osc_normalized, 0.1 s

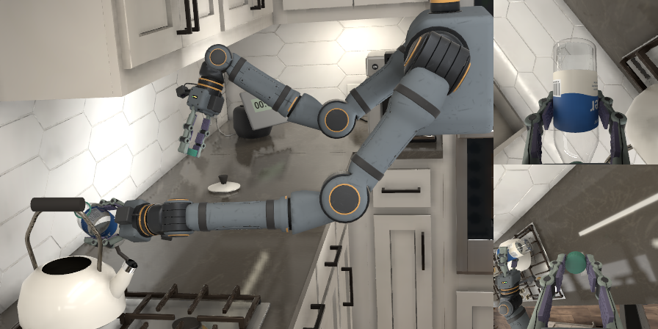R 663 -75 254, 31 31 -90, -41 -81 -42, 34. L 781 254 171, 93 -33 -18, 6 60 -80, 61. Camera 90 1671 678, 23 -94 -25, -97 -22 -8

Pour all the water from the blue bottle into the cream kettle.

[0.000, 0.000, 0.000, 0.000, 0.000, 0.000, 0.63, 0.007, 0.032, 0.005, -0.028, 0.058, 0.030, 0.05]
